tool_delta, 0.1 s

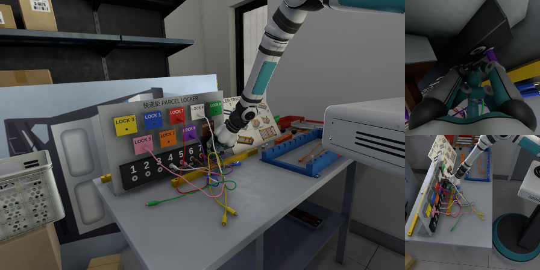R 25 326 884, -54 77 33, 39 58 -72, 25, tips 0 16 122, 10 2 144, -15 -21 75, 12 -15 97, -14 4 146. Base. Camera 386, -2 27 96, 100 7 0

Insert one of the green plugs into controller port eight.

R501497501501500500507t500512479i486499492m502503516r500498496l516496493 B500500500
